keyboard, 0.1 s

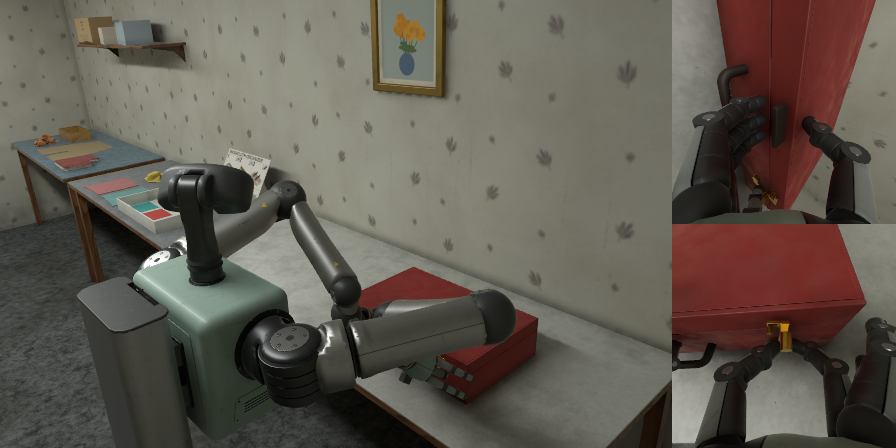R 209 869 1166, 58 64 50, 65 2 -76, 6, tips 0 -13 145, 23 92 137, 0 12 146, -23 92 137. L 125 840 1304, 60 61 52, 48 -80 38, 41, tips 0 30 145, 23 -28 147, 0 -29 147, -23 -29 146. Base. Camera 949, -2 36 93, 100 6 0

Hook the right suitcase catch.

R> a1 w1 z4 middle 0 1 1 L> x15
